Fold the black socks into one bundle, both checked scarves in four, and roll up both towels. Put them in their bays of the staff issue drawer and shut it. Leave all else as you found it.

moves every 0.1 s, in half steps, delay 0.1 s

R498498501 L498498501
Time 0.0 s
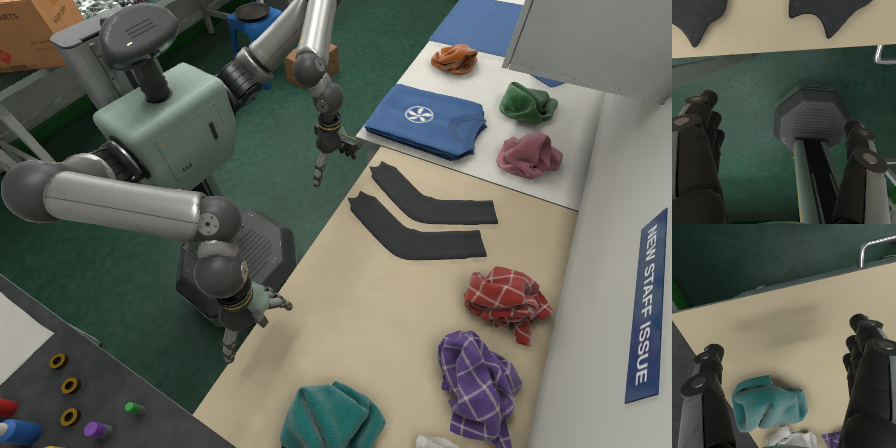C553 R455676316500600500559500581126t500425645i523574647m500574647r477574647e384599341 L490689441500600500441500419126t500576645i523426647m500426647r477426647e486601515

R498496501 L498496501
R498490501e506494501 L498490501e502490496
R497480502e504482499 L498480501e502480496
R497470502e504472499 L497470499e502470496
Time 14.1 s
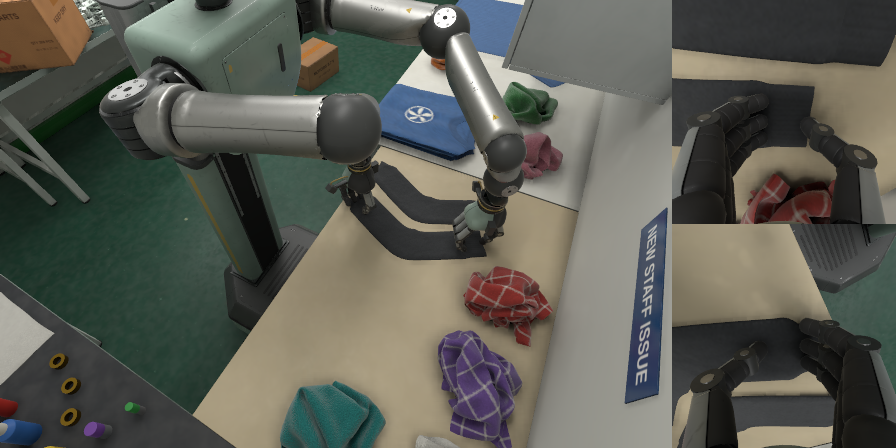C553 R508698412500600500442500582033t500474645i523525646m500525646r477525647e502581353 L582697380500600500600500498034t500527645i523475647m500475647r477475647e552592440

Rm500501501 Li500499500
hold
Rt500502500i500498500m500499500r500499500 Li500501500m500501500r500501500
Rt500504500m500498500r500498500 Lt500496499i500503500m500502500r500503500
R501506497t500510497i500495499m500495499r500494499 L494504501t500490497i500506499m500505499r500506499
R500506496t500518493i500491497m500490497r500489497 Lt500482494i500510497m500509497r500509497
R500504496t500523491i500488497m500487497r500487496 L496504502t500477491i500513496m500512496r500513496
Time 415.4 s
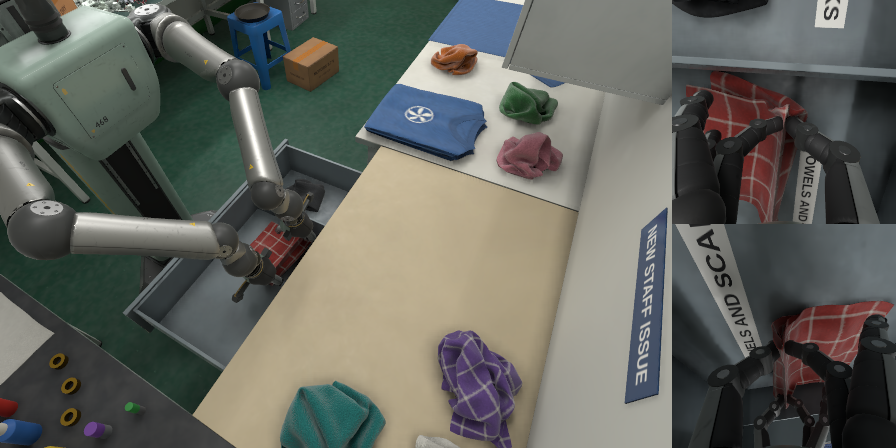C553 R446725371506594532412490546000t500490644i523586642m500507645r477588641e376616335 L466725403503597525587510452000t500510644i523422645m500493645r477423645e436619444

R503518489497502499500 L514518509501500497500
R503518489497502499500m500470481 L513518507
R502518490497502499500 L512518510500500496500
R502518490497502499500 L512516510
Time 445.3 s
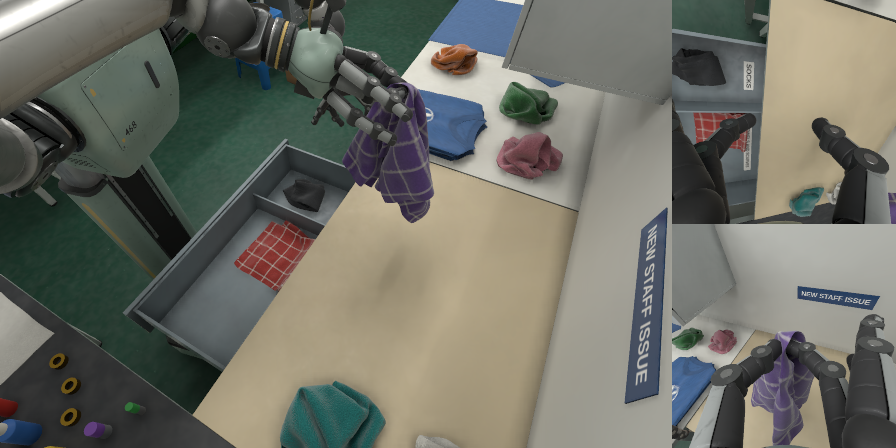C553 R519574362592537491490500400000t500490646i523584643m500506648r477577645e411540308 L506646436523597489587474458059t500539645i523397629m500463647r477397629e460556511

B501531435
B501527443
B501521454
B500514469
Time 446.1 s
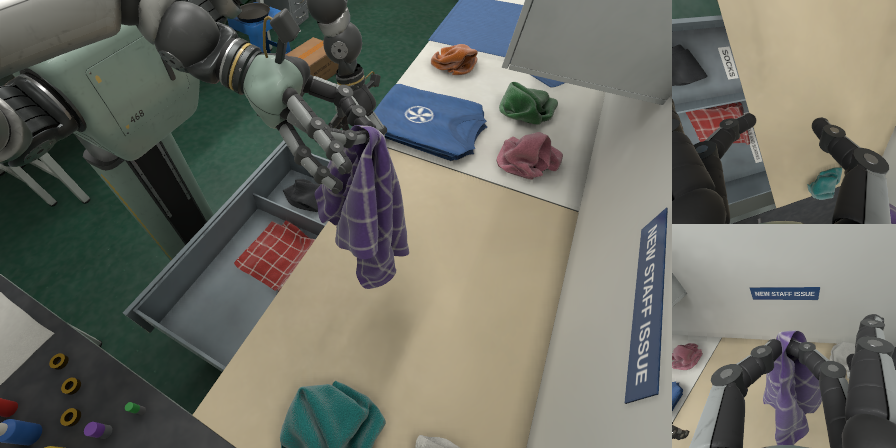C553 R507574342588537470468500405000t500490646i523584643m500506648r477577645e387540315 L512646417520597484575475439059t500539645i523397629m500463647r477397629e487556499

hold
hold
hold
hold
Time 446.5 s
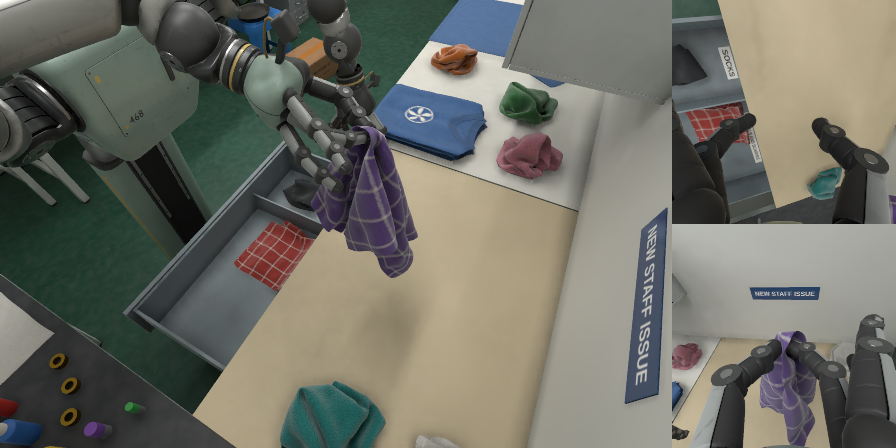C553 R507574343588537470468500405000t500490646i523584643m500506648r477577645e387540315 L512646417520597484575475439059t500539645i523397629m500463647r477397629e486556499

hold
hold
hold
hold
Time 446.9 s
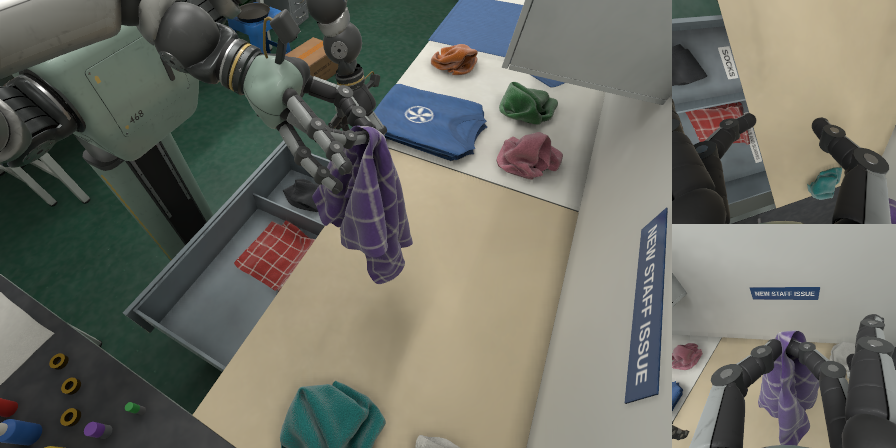C553 R507574343588537470468500405000t500490646i523584643m500506648r477577645e387540315 L512646417520597484575475439059t500539645i523397629m500463647r477397629e486556499

hold
hold
hold
hold
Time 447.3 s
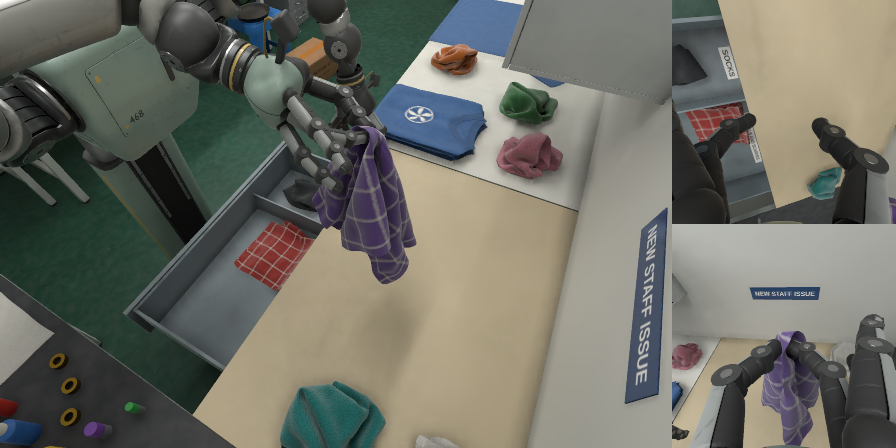C553 R507574343588537470468500405000t500490646i523584643m500506648r477577645e387540315 L512646417520597484575475439059t500539645i523397629m500463647r477397629e486556500

hold
hold
hold
hold
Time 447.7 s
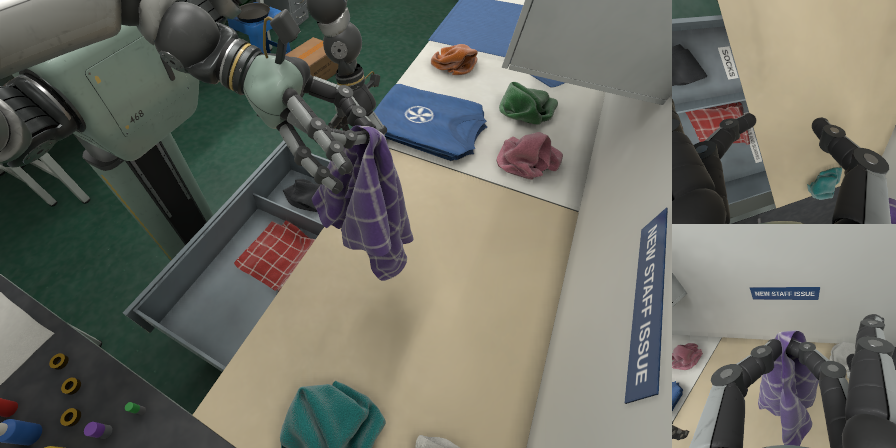C553 R507574343588537470468500405000t500490646i523584643m500506648r477577645e387540315 L512646417520597484575475439059t500539645i523397629m500463647r477397629e486556500

hold
hold
hold
hold
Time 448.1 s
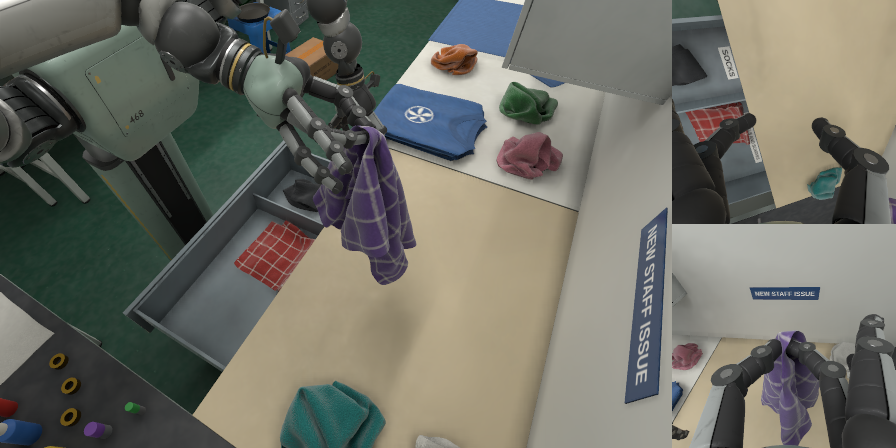C553 R507574343588537470468500405000t500490646i523584643m500506648r477577645e387540315 L512646417520597484575475439059t500539645i523397629m500463647r477397629e486556500

hold
hold
E500497
E500479
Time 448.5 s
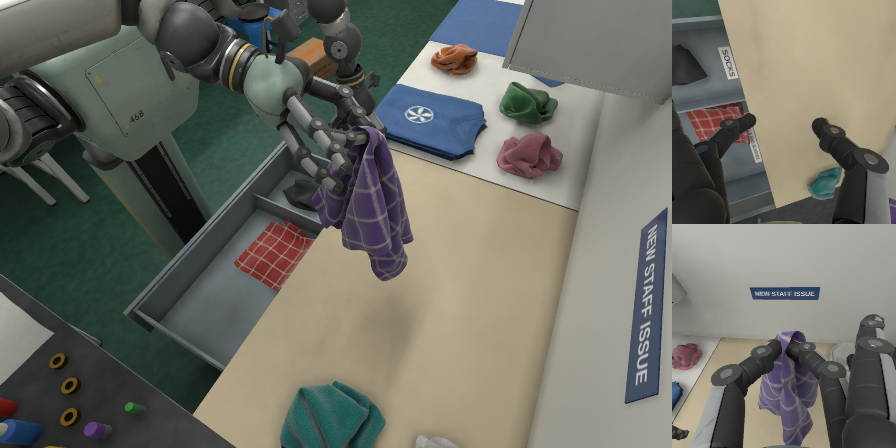C553 R507574343588537470468500405000t500490646i523584643m500506648r477577645e387540315 L512646417520597484575475439059t500539645i523397629m500463647r477397629e486556500

E500451
E500425
E500417
E500432
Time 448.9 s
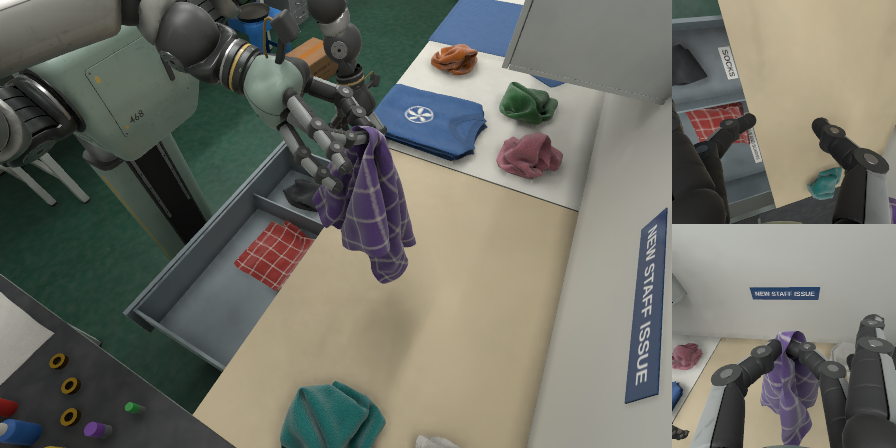C553 R507574343588537470468500405000t500490646i523584643m500506648r477577645e387540315 L512646417520597484575475439059t500539645i523397629m500463647r477397629e486556499

hold
hold
hold
hold
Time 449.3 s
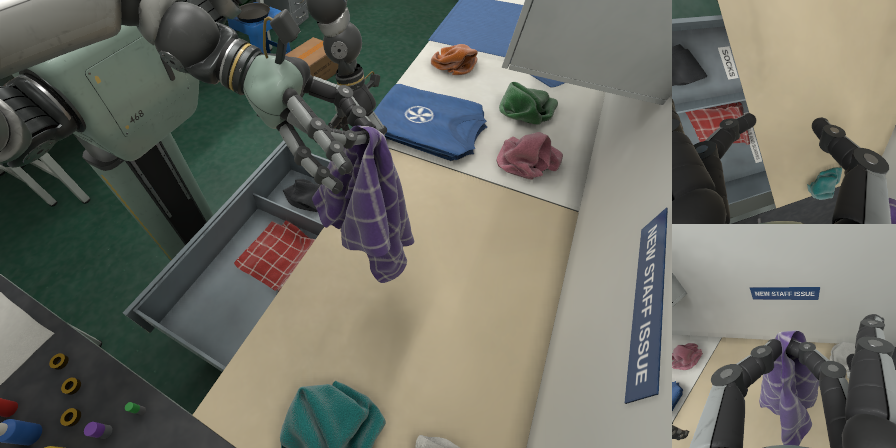C553 R507574343588537470468500405000t500490646i523584643m500506648r477577645e387540315 L512646417520597484575475439059t500539645i523397629m500463647r477397629e486556499

hold
hold
hold
hold
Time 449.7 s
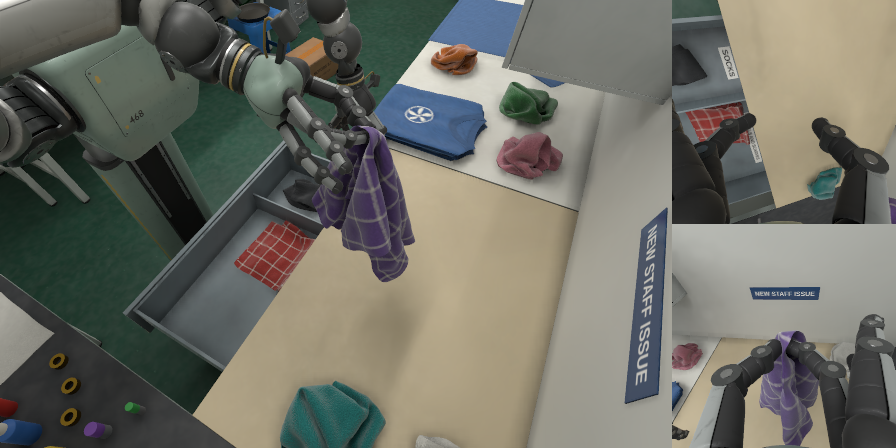C553 R507574343588537470468500405000t500490646i523584643m500506648r477577645e387540315 L512646417520597484575475439059t500539645i523397629m500463647r477397629e486556500

hold
hold
hold
hold
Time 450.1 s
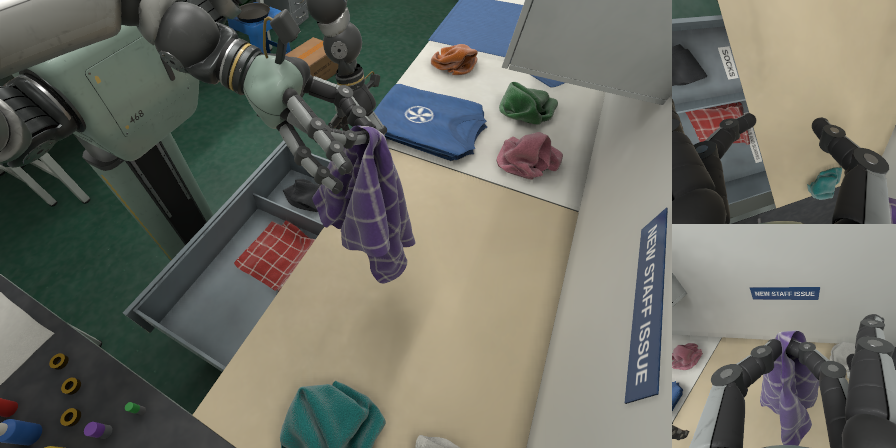C553 R507574343588537470468500405000t500490646i523584643m500506648r477577645e387540315 L512646417520597484575475439059t500539645i523397629m500463647r477397629e486556500

hold
hold
hold
hold
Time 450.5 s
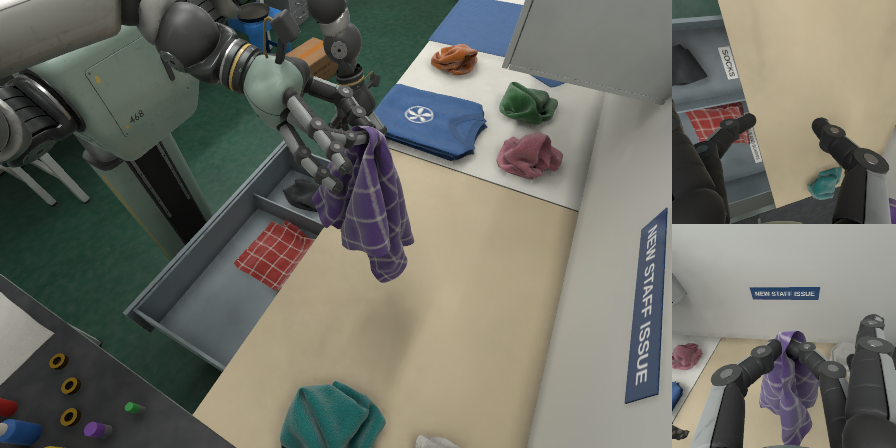C553 R507574343588537470468500405000t500490646i523584643m500506648r477577645e387540315 L512646417520597484575475439059t500539645i523397629m500463647r477397629e486556500

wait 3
L495498491488492502500
L492496481473484505500
L491496480469480506500
L491496480469480506500
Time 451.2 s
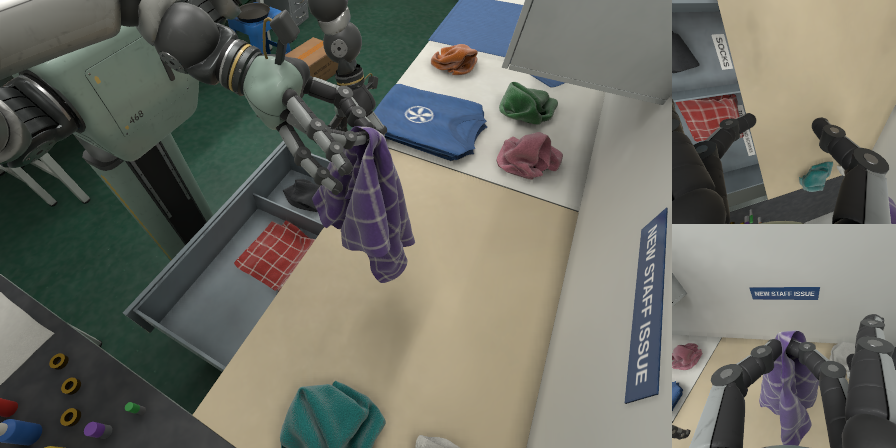C553 R507574342588537470468500405000t500490646i523584643m500506648r477577645e387540315 L511646415519595476579471446059t500539645i523397629m500463647r477397629e486559504

L492498477469482506500
L491496475469482506500
L489496476469480506500
L490498478467480507500
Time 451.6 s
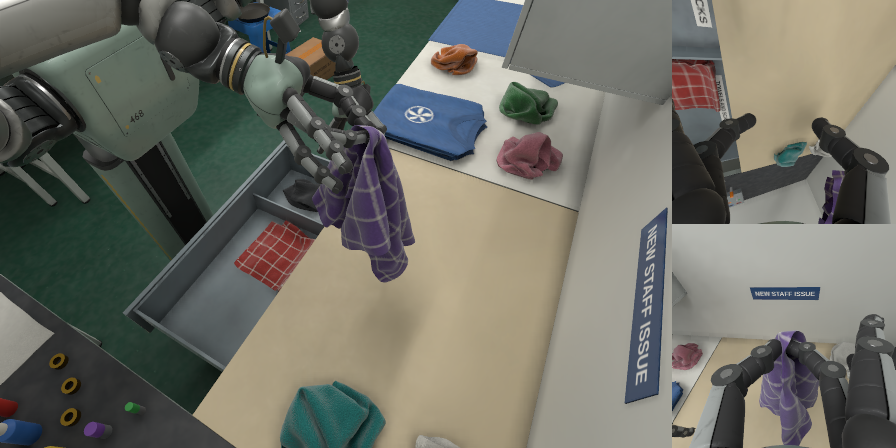C553 R507574343588537470468500405000t500490646i523584643m500506648r477577645e387540315 L510645410520589458587464466059t500539645i523397629m500463647r477397629e486566513

L490498478469482506500
L490496478469482506500
L492496477469482506500e493528524
L492498477469482506500
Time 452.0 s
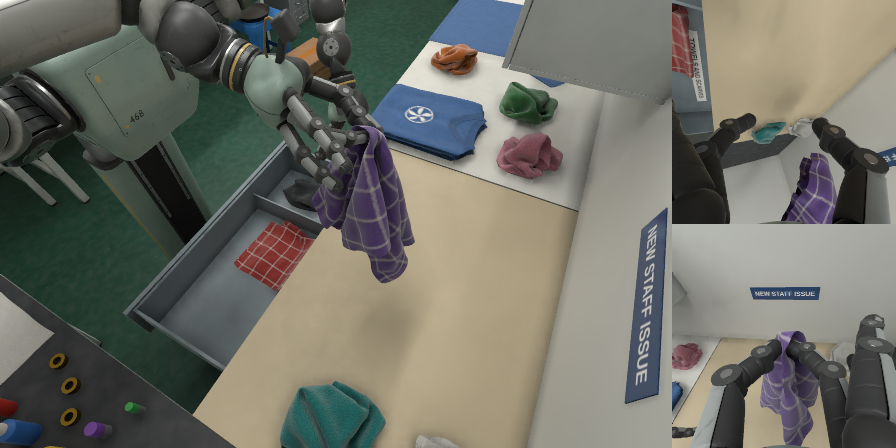C553 R507574343588537470468500405000t500490646i523584643m500506648r477577645e387540315 L508645405523578441592464488059t500539645i523397629m500463647r477397629e484574520

L490498478469480506500
L489498476469480506500
L489498476469482506500
L489498476469482506500
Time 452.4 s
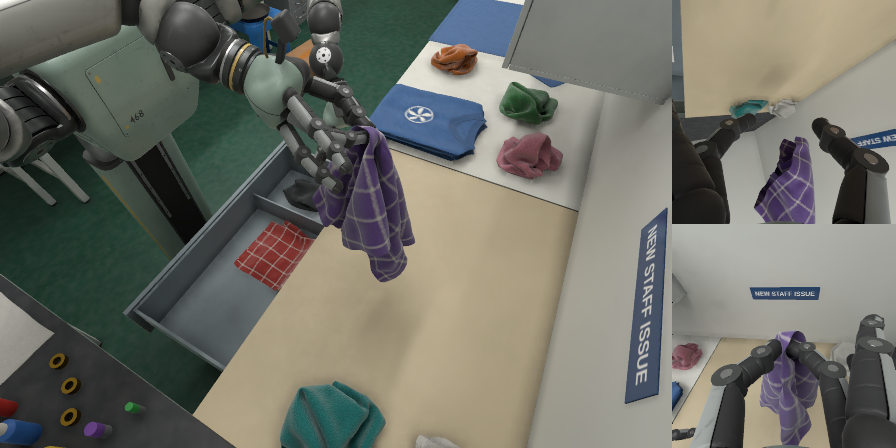C553 R507574343588537470468500405000t500490646i523584643m500506648r477577645e387540315 L507644399530564429594468511059t500539645i523397629m500463647r477397629e483581525

L489498476469482506500
L488498474469482506500
L488498474469482506500
L488498474469480506500
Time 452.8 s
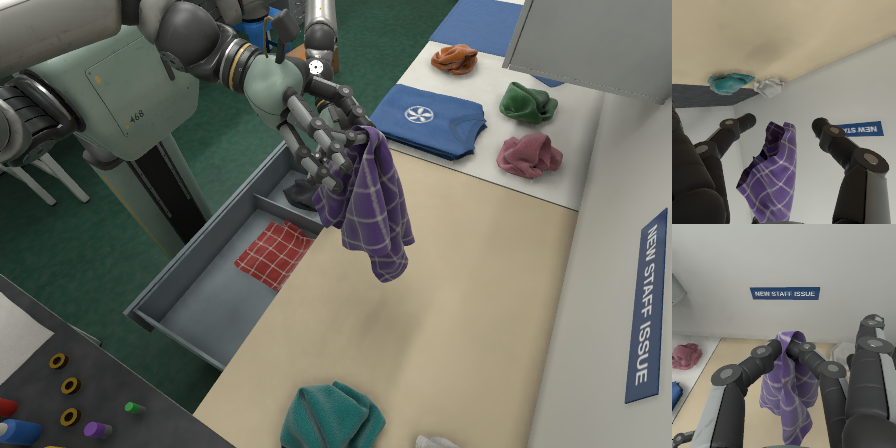C553 R507574343588537470468500405000t500490646i523584643m500506648r477577645e387540315 L506644394538548420593477530059t500539645i523397629m500463647r477397629e483588526

L490498474468480504500e520536473
L491496475470482503500
L490496474469482506500
L489498476469482506500
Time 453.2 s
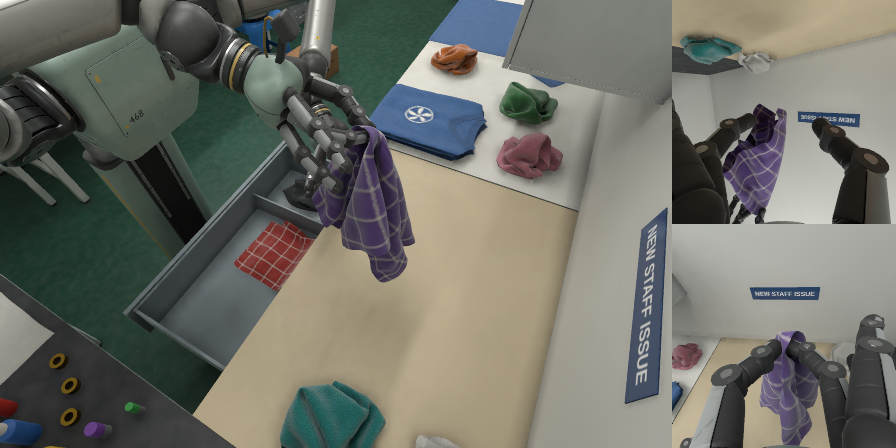C553 R507574343588537470468500405000t500490646i523584643m500506648r477577645e387540315 L504643388548531418588490547059t500539645i523397629m500463647r477397629e487596521

L492498486480488502500
hold
hold
hold
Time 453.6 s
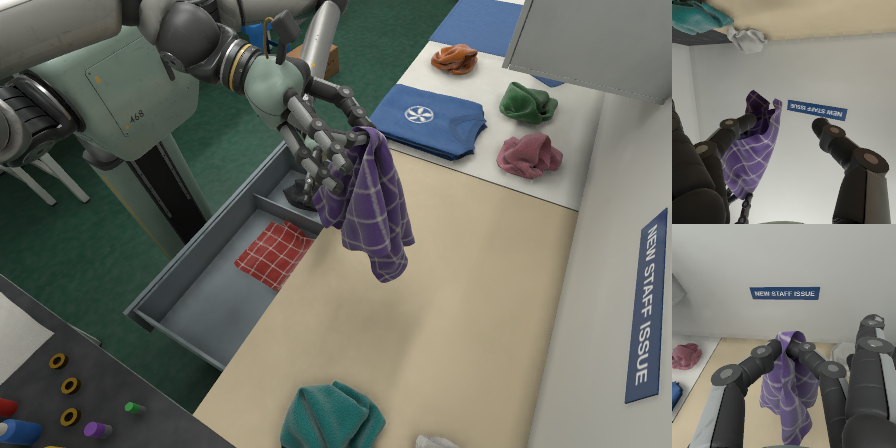C553 R507574342588537470468500405000t500490646i523584643m500506648r477577645e387540315 L503643385554521419583500556059t500539645i523397629m500463647r477397629e489604515

L498498501
hold
hold
L497498499
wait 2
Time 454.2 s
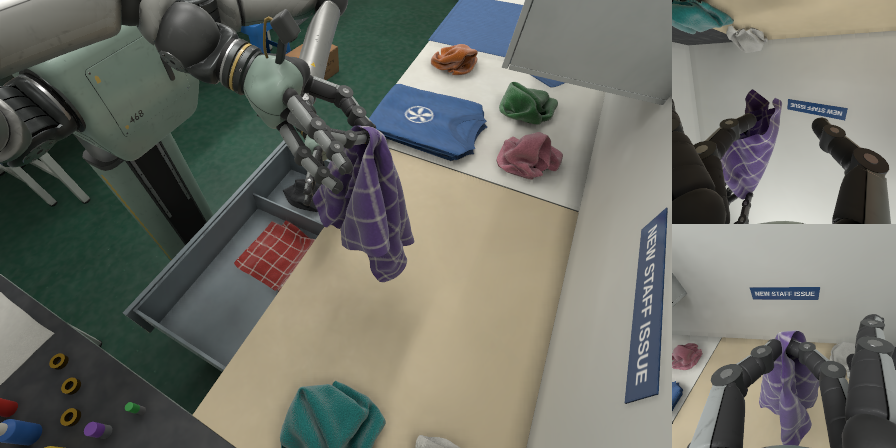C553 R507574343588537470468500405000t500490646i523584643m500506648r477577645e387540315 L503643385554521419583500555059t500539645i523397629m500463647r477397629e489604515

hold
hold
hold
hold
hold
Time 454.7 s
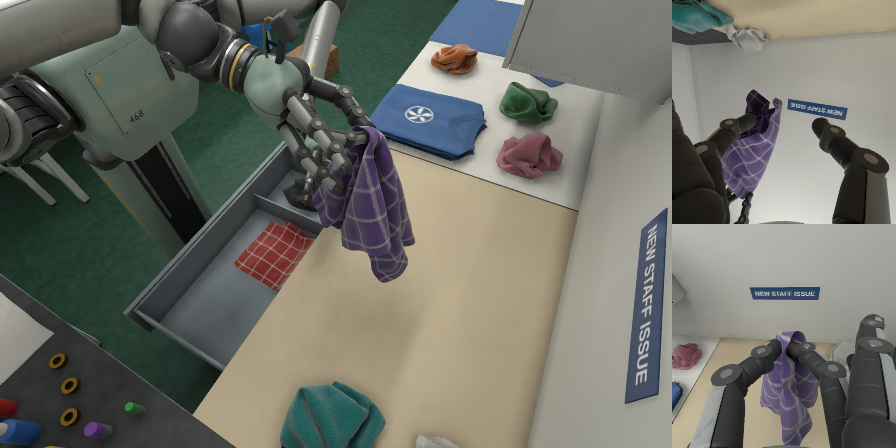C553 R507574343588537470468500405000t500490646i523584643m500506648r477577645e387540315 L503643385554520419583500555059t500539645i523397629m500463647r477397629e489604515

hold
L497498499491496512500t500499500m500501500
L499500498480494522500t500496500m500505500
L498500496477492524500t500495500
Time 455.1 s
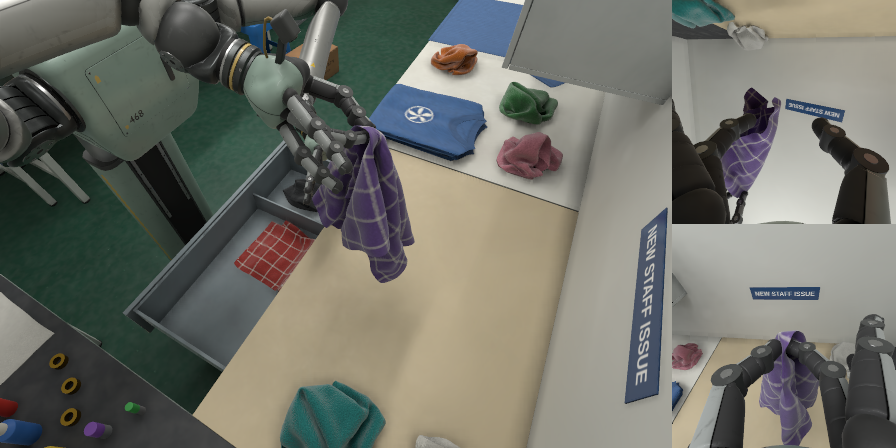C553 R507574343588537470468500405000t500490646i523584643m500506648r477577645e387540315 L503643385554520419582508557058t500539645i523397629m500463647r477397629e489605515

L498498496477492524500t500495500m500505500
L498498496478492526500t500495500m500505500
L500500496478494526500t500495500e502508492
L500500496477494524500t500494499i500502502m500509498r500501501
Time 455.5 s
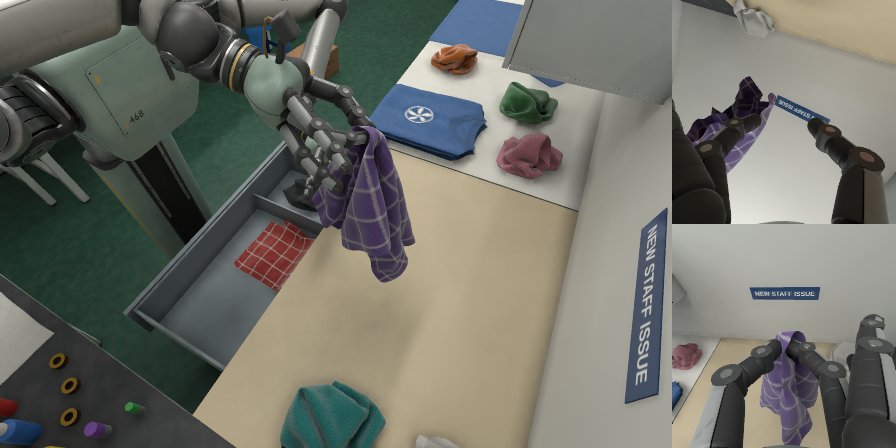C553 R507574343588537470468500405000t500490646i523584643m500506648r477577645e387540315 L504643384556517419575533558047t500534645i523397629m500469647r477397629e489609514

L500500496477492524500t500499500i500501500m500502500r500500501
L500500496478492526500t500499500
L499498494477492524500i500499499
L497500495477492524500m500498500e503516485
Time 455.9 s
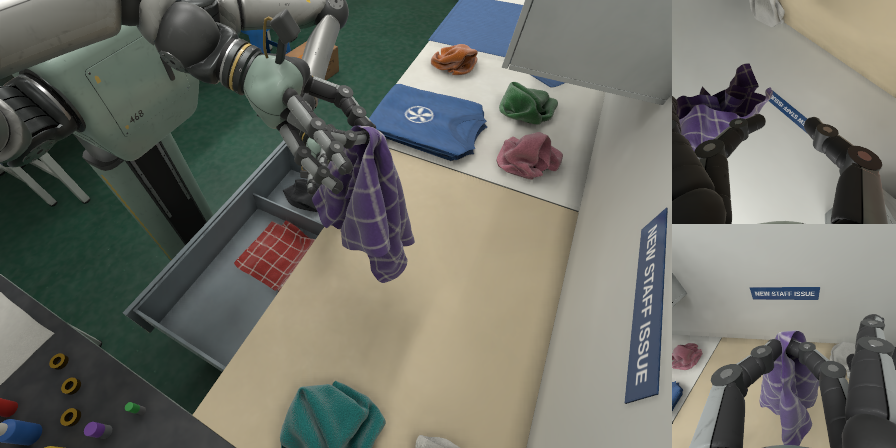C553 R507574343588537470468500405000t500490646i523584643m500506648r477577645e387540315 L505643383557513419563556554041t500531645i523399630m500472647r477398630e489612512

L499500494478492526500r500499499
L501498493477494524500
L501498493477496524500
L500500496477496524500
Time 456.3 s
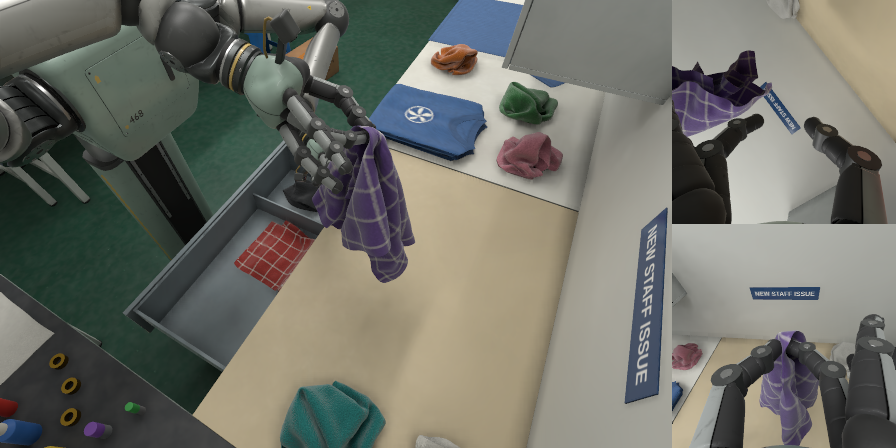C553 R507574342588537470468500405000t500490646i523584643m500506648r477577645e387540315 L505643382559510420548575545042t500531645i523397629m500471647r477399630e490615509

L499500494475496525500r500498498e502510487
L501500493475496525500
L501498490477496524500
L501500490477496524500
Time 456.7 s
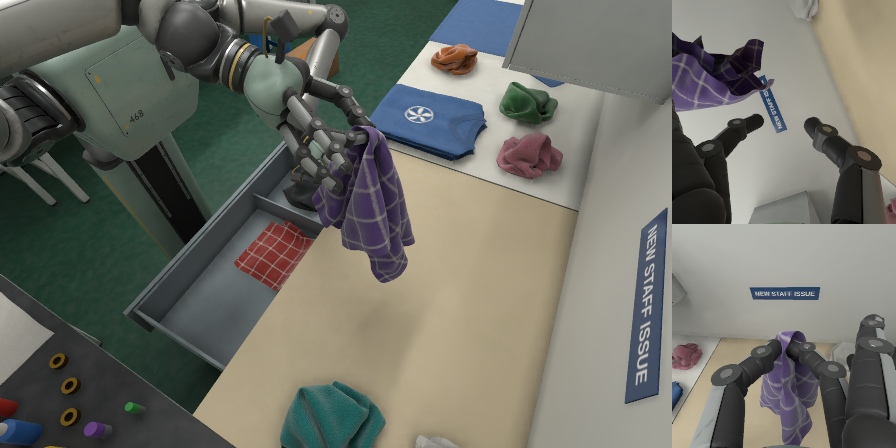C553 R507574343588537470468500405000t500490646i523584643m500506648r477577645e387540315 L506643380559507420531590531042t500531645i523397629m500471647r477399631e490618507

L500500491477496524500
L501500493476496522500
L501500490476494522500
L501500490477494524500e501516481
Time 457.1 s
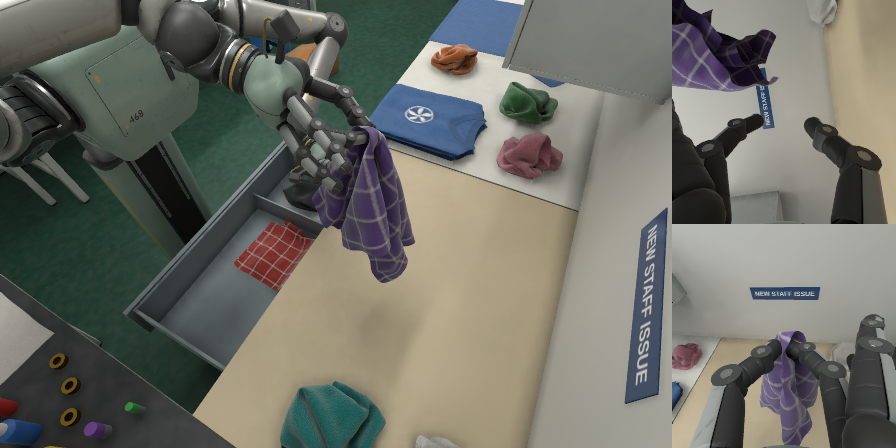C553 R507574343588537470468500405000t500490646i523584643m500506648r477577645e387540315 L506644379561504421512598514042t500531645i523397629m500471647r477399631e489622505

L501500490477496524500e502510483
L501500490476498522500e500512487
L501500490474498523500e499514489
L501500490474500523500e498514488
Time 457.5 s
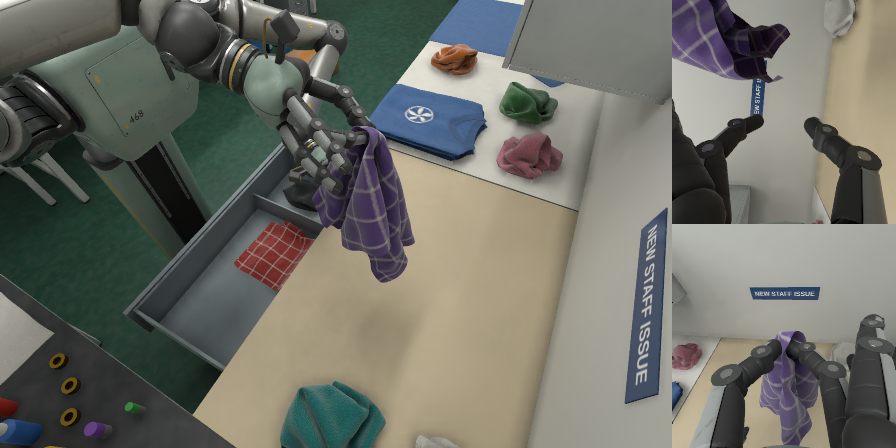C553 R507574342588537470468500405000t500490646i523584643m500506648r477577645e387540315 L507644376563500422494600496042t500531645i523397629m500471647r477399631e489626501

L503500489474500523500
L503498489476498522500
L501500490477498524500
L500500488475500525500
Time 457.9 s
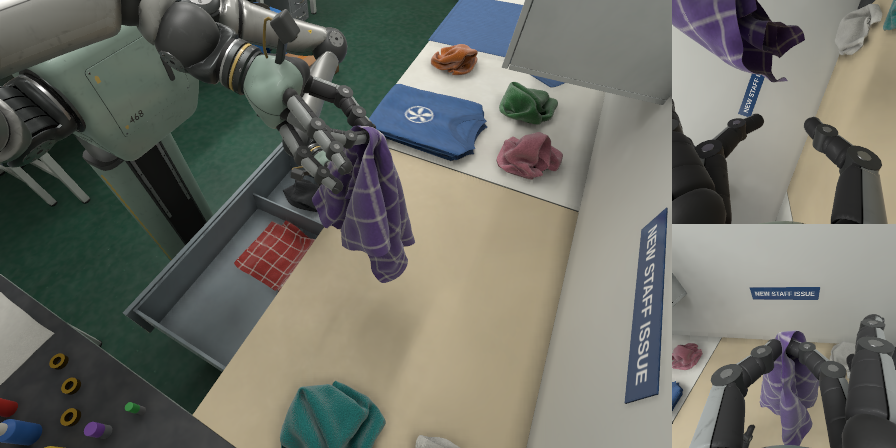C553 R507574343588537470468500405000t500490646i523584643m500506648r477577645e387540315 L508644374563497423476594477042t500531645i523397629m500471647r477399631e488629499

L502500487474500523500
L503502489476498522500e498514480
L502500487476498522500e500512479
L502500487474500523500e497514481
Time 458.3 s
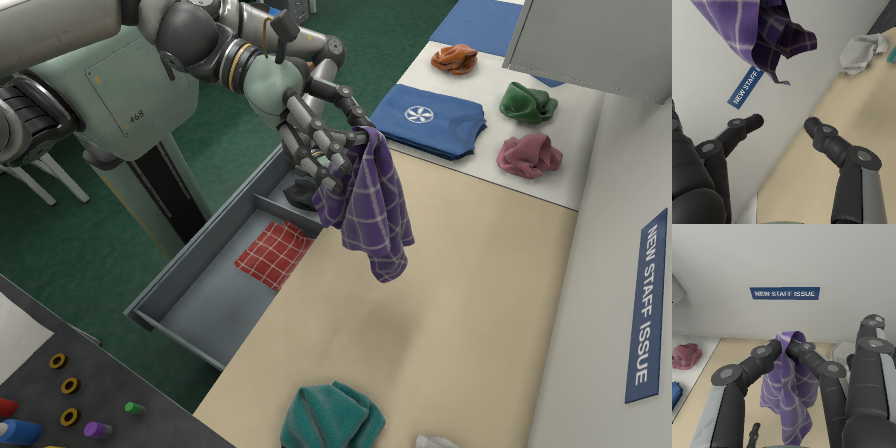C553 R507574343588537470468500405000t500490646i523584643m500506648r477577645e387540315 L509645371565494424460582460042t500531645i523397629m500471647r477399631e488633496

L502500487474500523500
L503500489476500522500
L503500489476502522500
L502500487476502522500
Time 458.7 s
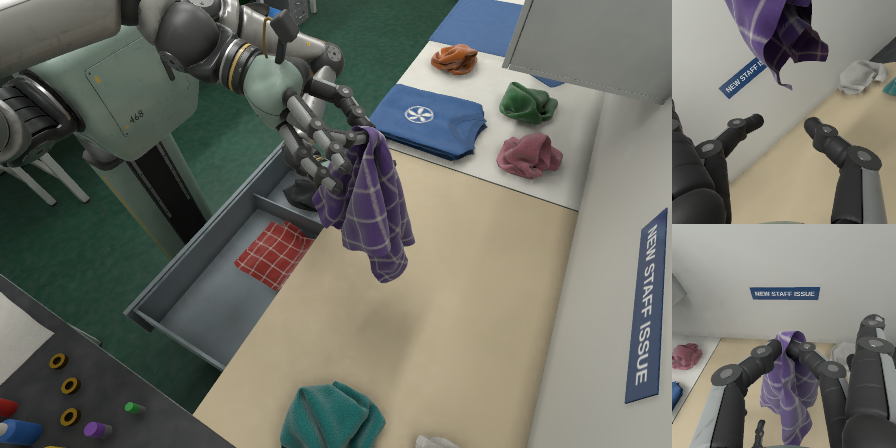C553 R507574342588537470468500405000t500490646i523584643m500506648r477577645e387540315 L511645368566491425447565446042t500531645i523397629m500471647r477399631e486636492

L504500486473502522500e497512481
L504500486473502522500
L504500486473502522500
L504500486475502521500
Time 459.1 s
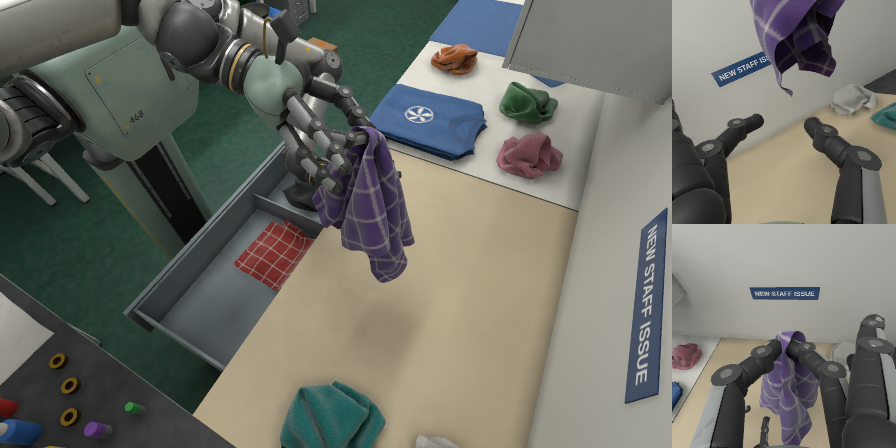C553 R507574342588537470468500405000t500490646i523584643m500506648r477577645e387540315 L512645365566487426436543436042t500531645i523397629m500471647r477399631e485639489

L504500486476502522500
L504500486476502522500
L504500486473502522500e494512481
L503500485473504522500
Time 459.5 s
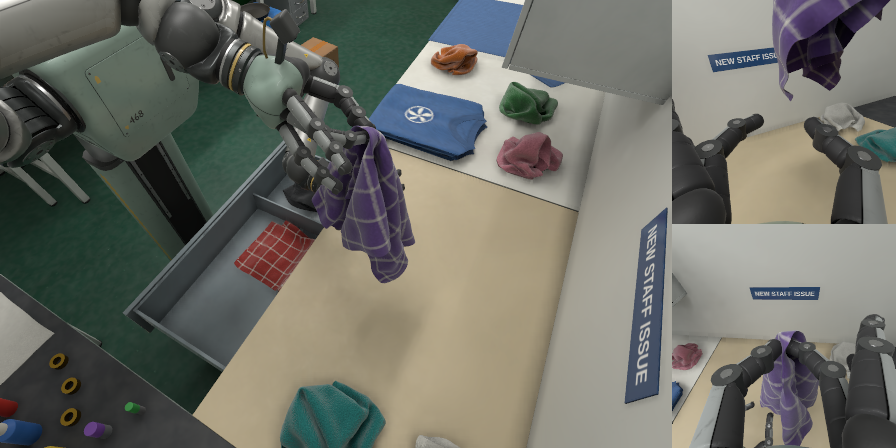C553 R507574342588537470468500405000t500490646i523584643m500506648r477577645e387540315 L513645362567485428430518431042t500531645i523397629m500471647r477399631e483643486

L504500486477502520500
L501500493486500512500
L499498498496500505500
hold
